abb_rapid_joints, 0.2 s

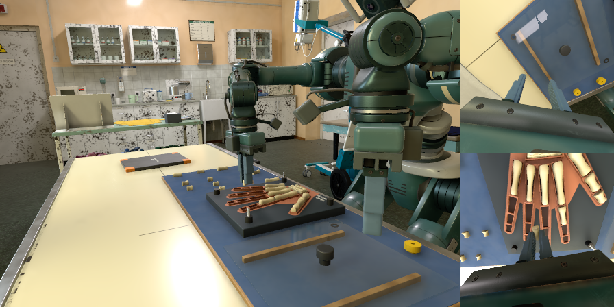R joints 92 14 -101 83 93 -80 59, 482 -18 812, 0 0 -100, -15 99 0, 9. L joints 95 63 -96 89 -87 89 -20, 488 384 869, 0 0 -100, -72 -69 0, 46. Torso joints 293. Base. Camera 783 657 1034, -35 -91 -21, -93 37 -4
T_ROB_R: MoveAbsJ [91.8,13.9,-101.2,82.7,93.3,-79.7,59.5], vmax, fine, tool0;
T_ROB_R: g_MoveTo 9.2;
T_ROB_L: MoveAbsJ [95.4,63.0,-95.7,88.7,-87.5,88.9,-20.5], vmax, fine, tool0;
T_ROB_L: g_MoveTo 46.3;
Set_torso [292.7];
Set_base [0.0,0.0,0.0];

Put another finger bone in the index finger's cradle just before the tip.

T_ROB_R: MoveAbsJ [90.3,5.6,-100.1,73.3,93.0,-80.3,57.6], vmax, fine, tool0;
T_ROB_R: g_MoveTo 6.6;
T_ROB_L: MoveAbsJ [95.4,63.0,-95.7,88.8,-87.4,88.8,-20.5], vmax, fine, tool0;
